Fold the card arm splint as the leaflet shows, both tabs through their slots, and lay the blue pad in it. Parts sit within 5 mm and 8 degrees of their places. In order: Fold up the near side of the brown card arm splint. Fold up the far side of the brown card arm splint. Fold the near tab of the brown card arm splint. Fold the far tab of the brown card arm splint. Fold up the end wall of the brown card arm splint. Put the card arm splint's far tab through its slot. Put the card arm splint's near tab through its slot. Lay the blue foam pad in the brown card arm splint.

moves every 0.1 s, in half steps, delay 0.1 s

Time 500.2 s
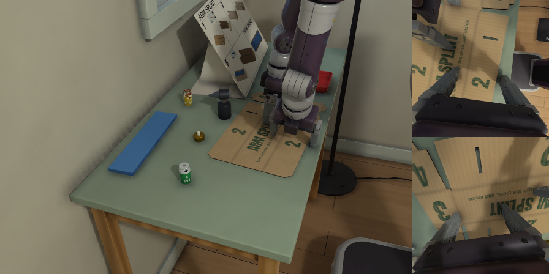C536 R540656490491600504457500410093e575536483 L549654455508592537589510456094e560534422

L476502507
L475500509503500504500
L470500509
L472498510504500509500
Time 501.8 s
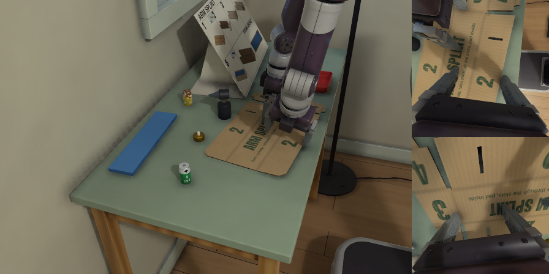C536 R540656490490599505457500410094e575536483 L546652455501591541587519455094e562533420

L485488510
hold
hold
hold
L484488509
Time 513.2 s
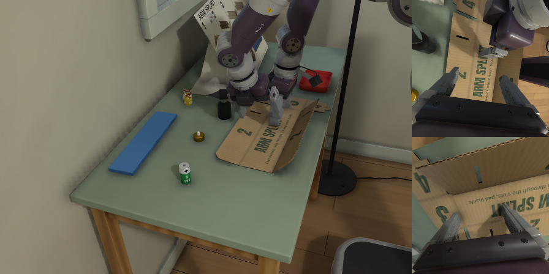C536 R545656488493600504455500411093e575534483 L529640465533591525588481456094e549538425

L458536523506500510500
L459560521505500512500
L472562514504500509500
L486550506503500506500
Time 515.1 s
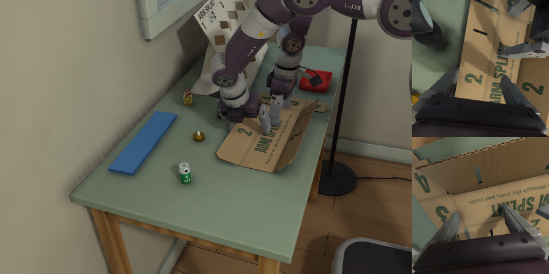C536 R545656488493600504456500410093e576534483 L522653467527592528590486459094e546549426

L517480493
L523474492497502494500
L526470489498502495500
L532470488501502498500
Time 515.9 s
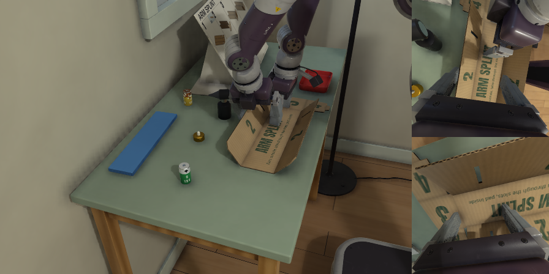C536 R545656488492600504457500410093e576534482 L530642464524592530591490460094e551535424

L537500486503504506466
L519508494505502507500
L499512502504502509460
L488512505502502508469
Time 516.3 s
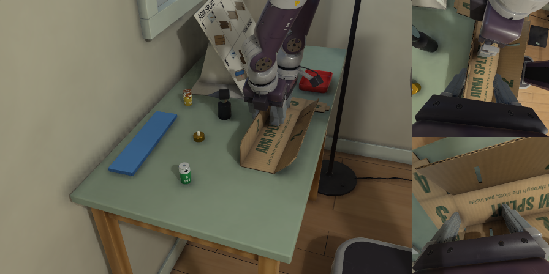C536 R545656488492600504457500410093e575534483 L534641462516593534591500459051e555529423

L482510508502500505467
L480508507503500504500
L480504507501500503500
L488502505
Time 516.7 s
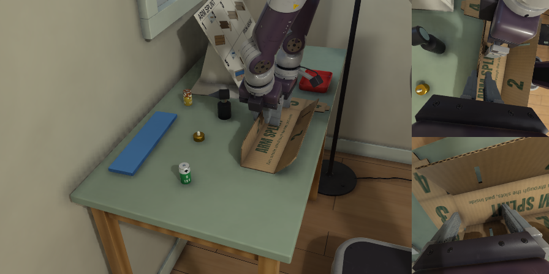C536 R545656488492600504457500410093e575534482 L530643464512593536591505458018e554530423

hold
hold
L502500501502500501482
hold
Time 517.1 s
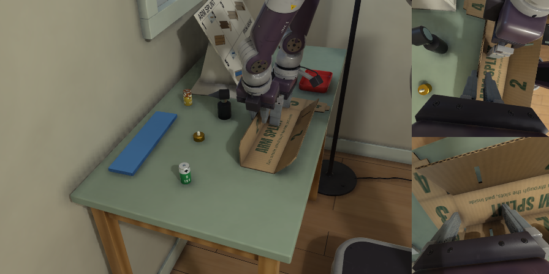C536 R545656488492600504457500410093e575534483 L529643464511593536591505459016e553531423

L503502499
hold
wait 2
R501522503
R501508503
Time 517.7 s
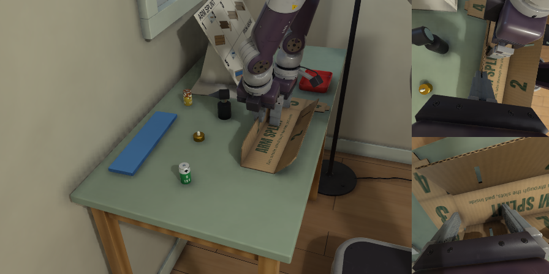C536 R545656488492600504457500410093e575534482 L529643465510593537591506459002e554531423

R504494509503502499500
R520484535499502502500 L503506499
R536480565493504505500 L503510499
R544494574488504505500 L505516498
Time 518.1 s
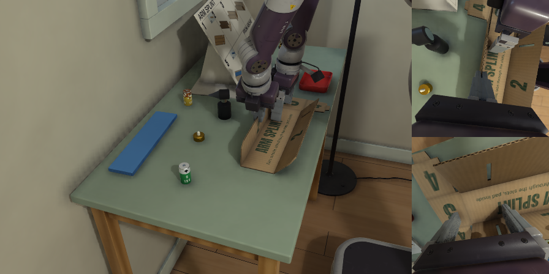C536 R548654493492600502456498410094e577532485 L528643465511593536591505459002e554531423

R541510567488502505500 L504518500
R525510543494500503500 L503520499
R510504515499500502500
hold
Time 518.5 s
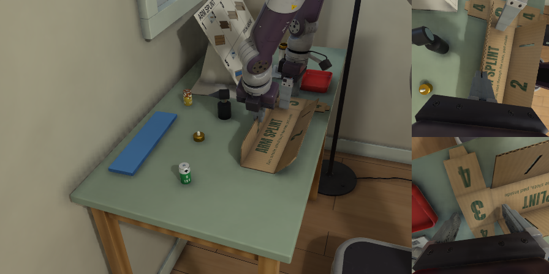C536 R555654505488599495454490412094e583532499 L528643465510592537591506459002e553531423

hold
R498500499
hold
hold
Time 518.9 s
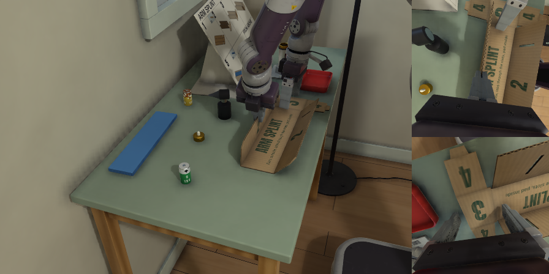C536 R555655505488599496454491412094e583532499 L528643465510592537591506459002e553531423

R493504492500498500500
R487508486500496500500
R486506483
R487504482
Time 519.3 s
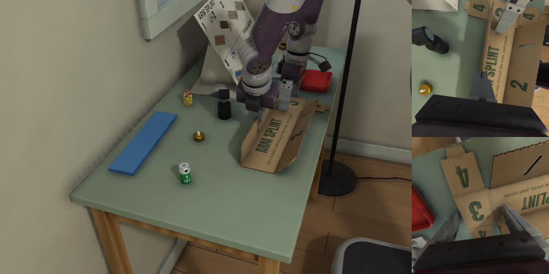C536 R554655504489599496456492411094e582532498 L528643465510592537591506459002e553531423

R489500487492498502500
R490496490486498506500
R490488490479500509500 L504520500
R490482490475500512500
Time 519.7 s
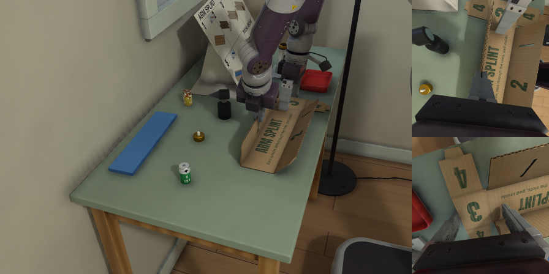C536 R554654503487599490457485411094e585533499 L528643465510592537591506459002e553531423

R488476489481498510500
R488472489486498509500 L506520501498502499500
R485468485
R485466481 L508520502
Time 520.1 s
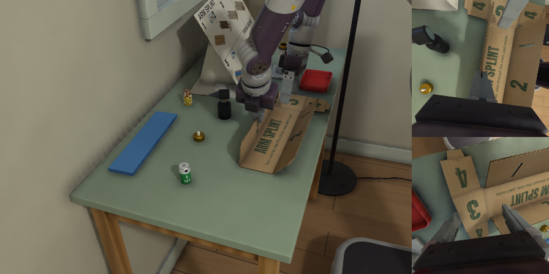C536 R553648502483597482459476412094e589529500 L528643464510592537591506459002e553531422

R483468477
R480472473
R479476471494500503500
R482484474494500503500
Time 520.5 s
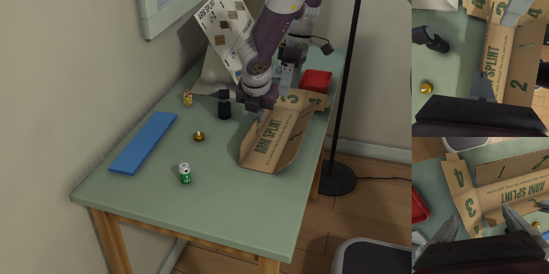C536 R552642499483597483458477412094e590525498 L528643464510592537591507459002e553531423

R492502493496500503500
R500518516502500501500
R505532528505502498500
R511532531509506496493
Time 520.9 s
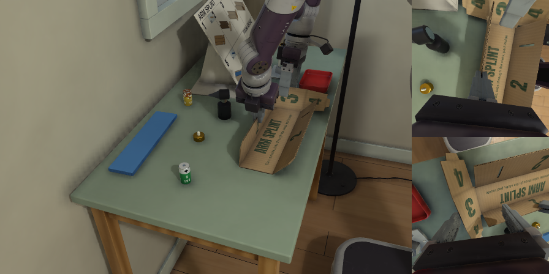C536 R552643499485598485458480412094e589524497 L528643464510592537591506459002e553531423

R527508526502522492500
R542482518493540487490
R550472513490546485500
R550474509488550484500
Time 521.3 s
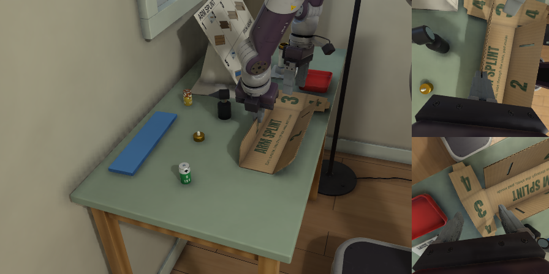C536 R560642505490599486435483426080e591522501 L528643464510592537591506459002e553531423

R544490494488558489500
R537508481491568495496
R534516475493572496500
R532518474495572497500
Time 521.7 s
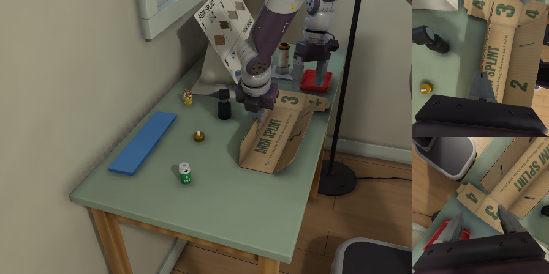C536 R568642502489598484409483461076e594520501 L528643464510592537591506459002e553531423

R532520474495570497500
R531522476492570498495
R527528480492570498500
R522532485494566499500
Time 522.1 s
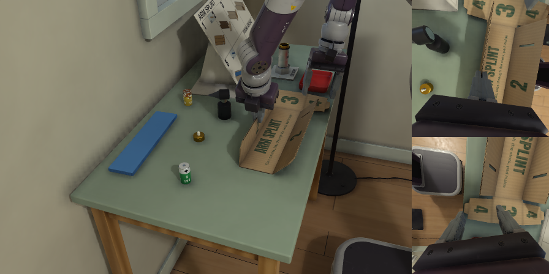C536 R575648496482598488404485522071e602525496 L528643464510592537591506459002e553531423

R514532491496540498500
R504530497498512499500
R499518502
R499506502
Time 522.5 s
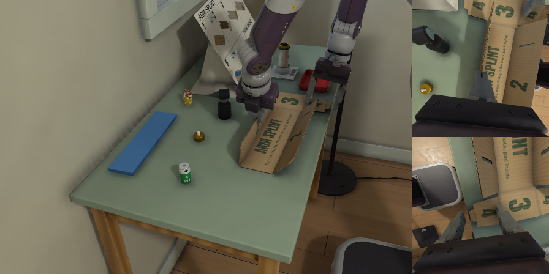C536 R577654495480597489409486540071e604531494 L528643464510592537591506459002e553531423

hold
hold
hold
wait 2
R497502501
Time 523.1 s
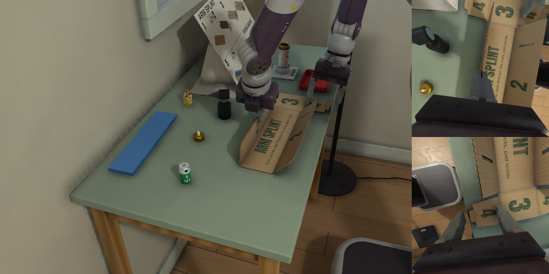C536 R577655495480597489409486540071e604531494 L528643464510592537591506459002e553531423

hold
hold
hold
R495500502502500501503
R490500501502500501494
